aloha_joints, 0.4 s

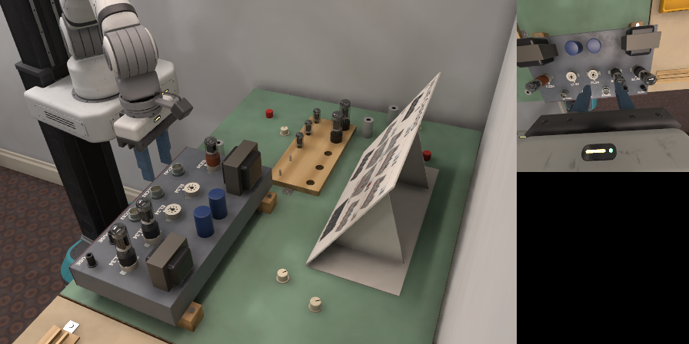R joints 29 29 93 0 58 -37, 552 -275 249, 0 0 -100, 14 -99 0, 44. Torso joints 534. Base. Camera 1132 -745 795, -47 63 -62, 83 56 -6
[0.509, 0.510, 1.615, -0.002, 1.012, -0.648, 0.40, 0.534, 0.000, 0.000, 0.000]

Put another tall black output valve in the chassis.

[0.322, 0.463, 1.700, -0.001, 0.977, -0.462, 0.40, 0.534, 0.000, 0.000, 0.000]
